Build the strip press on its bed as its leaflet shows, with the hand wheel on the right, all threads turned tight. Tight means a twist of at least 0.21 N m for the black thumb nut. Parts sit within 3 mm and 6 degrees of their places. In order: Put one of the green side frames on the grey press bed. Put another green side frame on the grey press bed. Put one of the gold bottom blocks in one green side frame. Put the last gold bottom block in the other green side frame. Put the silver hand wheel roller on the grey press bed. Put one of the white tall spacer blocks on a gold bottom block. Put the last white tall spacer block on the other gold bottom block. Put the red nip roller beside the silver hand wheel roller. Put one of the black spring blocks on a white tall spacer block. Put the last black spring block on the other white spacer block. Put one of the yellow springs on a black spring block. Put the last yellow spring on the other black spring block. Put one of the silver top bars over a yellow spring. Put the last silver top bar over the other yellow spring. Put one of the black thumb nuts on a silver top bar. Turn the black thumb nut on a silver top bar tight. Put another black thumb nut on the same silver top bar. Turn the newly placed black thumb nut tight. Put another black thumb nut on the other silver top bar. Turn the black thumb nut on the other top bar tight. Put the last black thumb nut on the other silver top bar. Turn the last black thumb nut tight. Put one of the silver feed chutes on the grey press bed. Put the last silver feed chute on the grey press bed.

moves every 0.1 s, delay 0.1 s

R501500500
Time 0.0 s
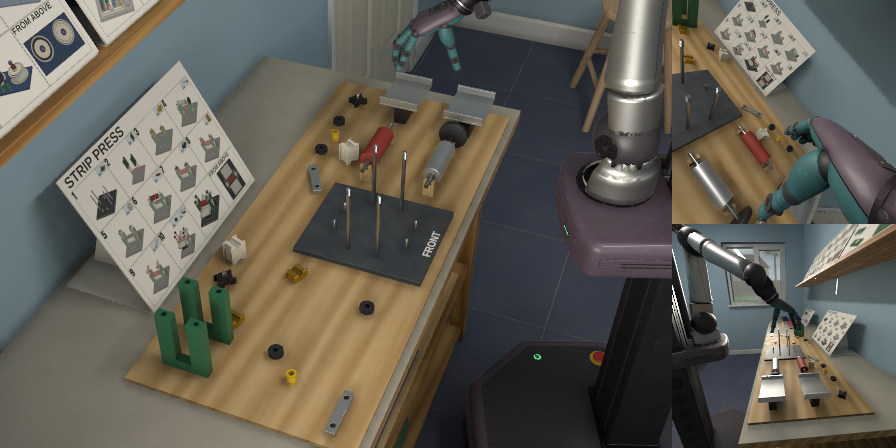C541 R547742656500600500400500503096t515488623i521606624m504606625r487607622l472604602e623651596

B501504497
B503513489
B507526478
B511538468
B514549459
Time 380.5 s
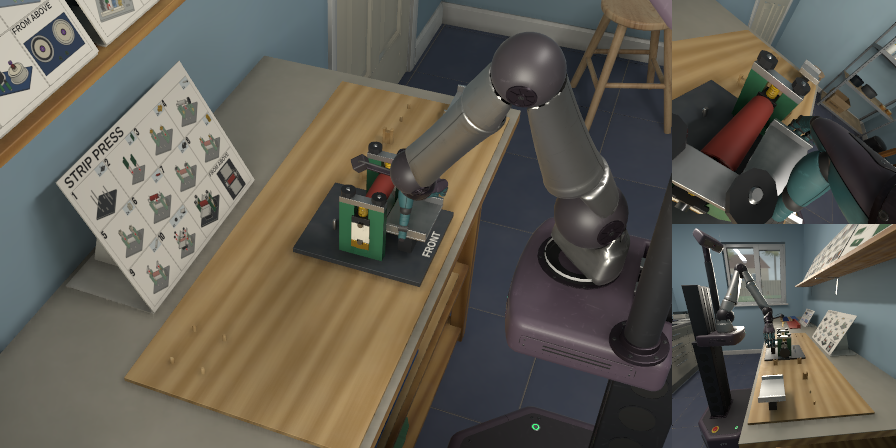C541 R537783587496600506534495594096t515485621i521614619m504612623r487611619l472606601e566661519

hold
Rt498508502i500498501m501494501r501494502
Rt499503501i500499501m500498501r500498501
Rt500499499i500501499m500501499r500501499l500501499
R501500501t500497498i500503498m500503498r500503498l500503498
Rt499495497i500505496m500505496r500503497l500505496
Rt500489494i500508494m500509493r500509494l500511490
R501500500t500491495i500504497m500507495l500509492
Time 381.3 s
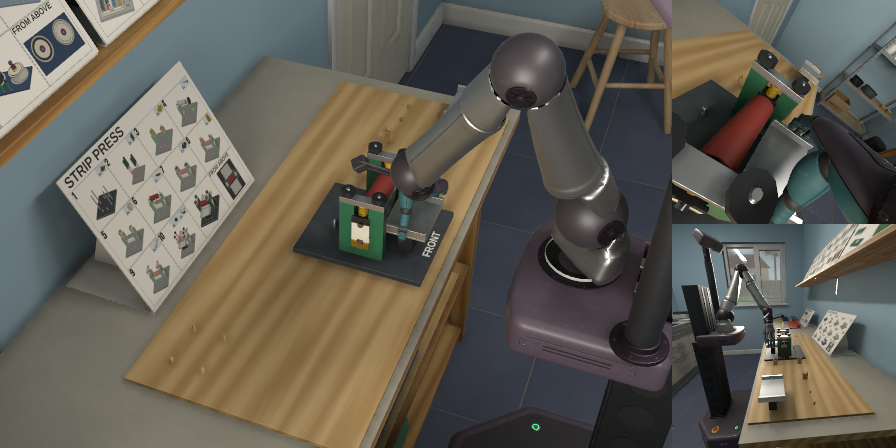C541 R537783587496600506534495594096t515478618i521619615m504617619r487616616l472610598e565661519

Ri500501500
Rl499503497
Rl499502498
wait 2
R501488501
R501475501t500499500i500501500r500501499
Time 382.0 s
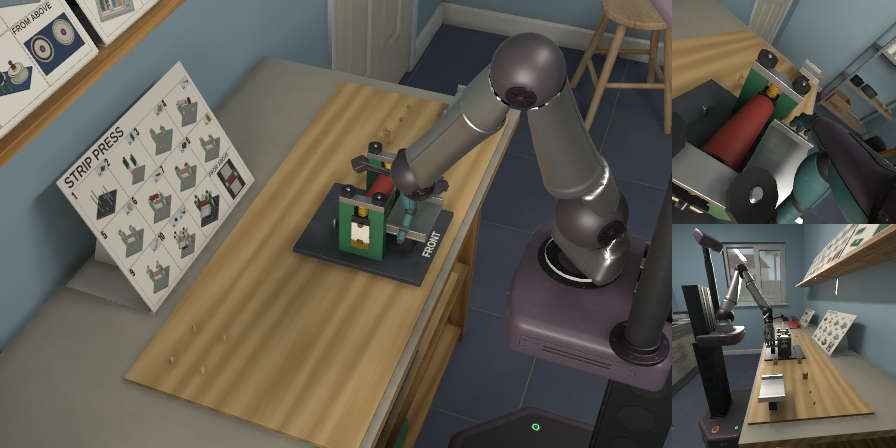C541 R537783587496600506534496594096t515473614i521621615m504622616r487622612l472616593e566660519

R502460503
R504453507
R510458523
R517468541499501499500
R523483557
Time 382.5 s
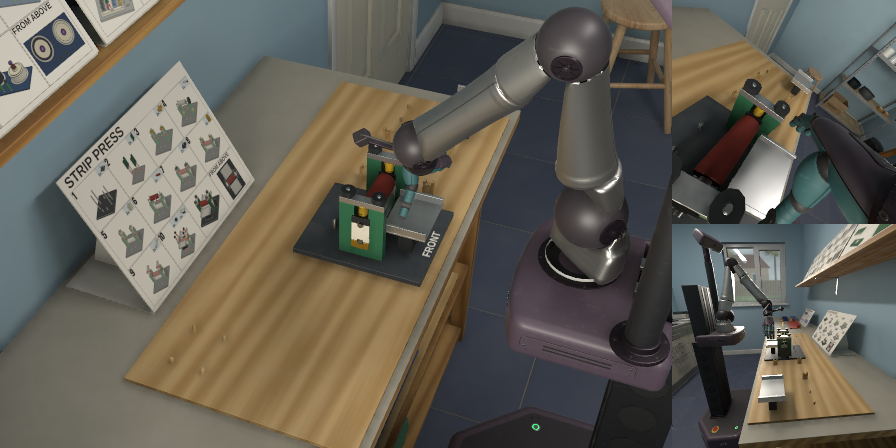C541 R539767591496600506534496594096t515472614i521622615m504622616r487622611l472617593e584653527

R525493563499501499500
R526500565499501499500
R526502566
R526502567500501499500
R527503567500501499500
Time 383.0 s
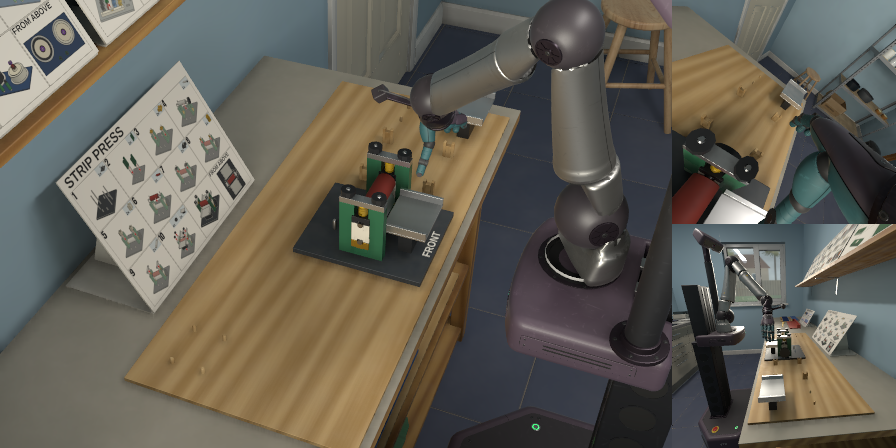C541 R549765618498600504536498593096t515472614i521622615m504622616r487622611l472617593e575655534

R527503566499501499500
R527503566
R526503566499501500500
R526503566
R526503566499501500500
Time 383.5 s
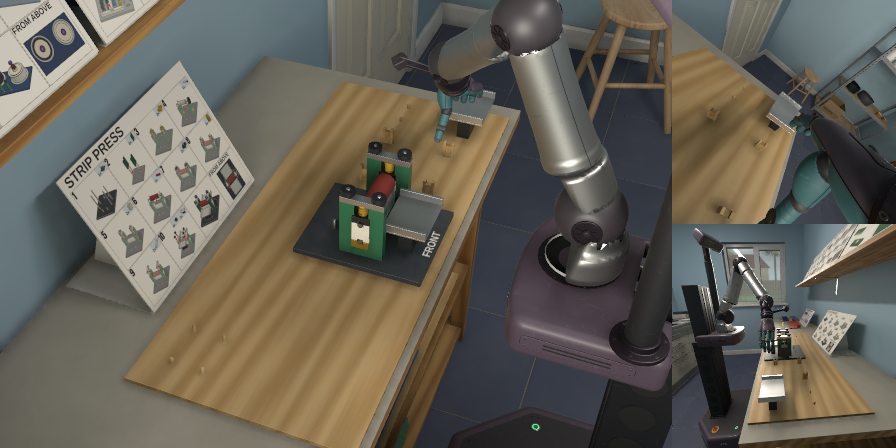C541 R560766646499600502537499593096t515472614i521622615m504622616r487622611l472617593e568660554

R526502566
R526502565499501499500
R526505563
R523515556
R520526547
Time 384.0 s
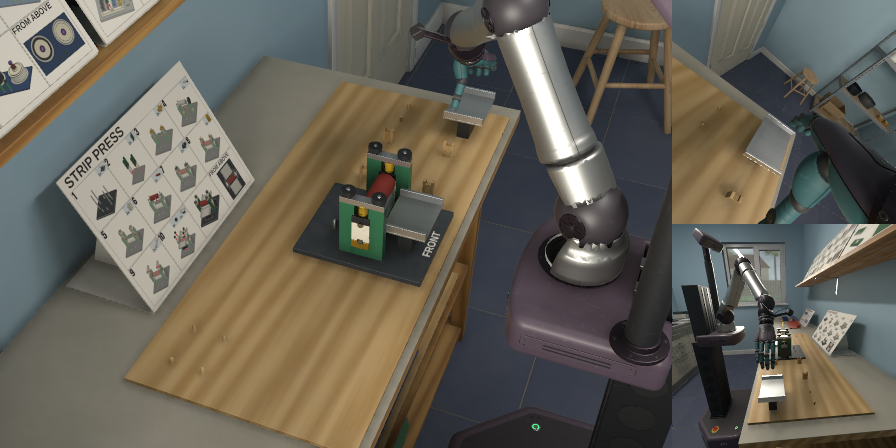C541 R570767672500600500538500593096t515472614i521622615m504622616r487622611l472617593e569666572

R513531530500500500500
R506529514
R501518503
R500509499
hold
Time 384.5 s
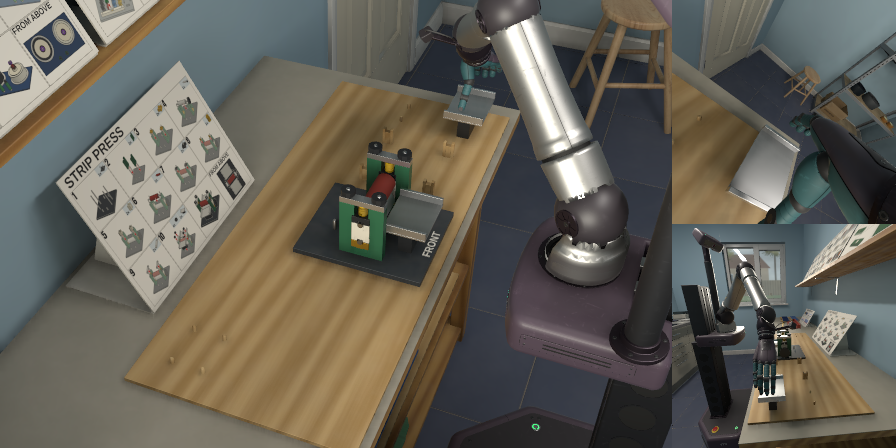C541 R575778685501600499538501593096t515472614i521622615m504622616r487623611l472617593e569675586

hold
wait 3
R500498498
hold
hold
hold
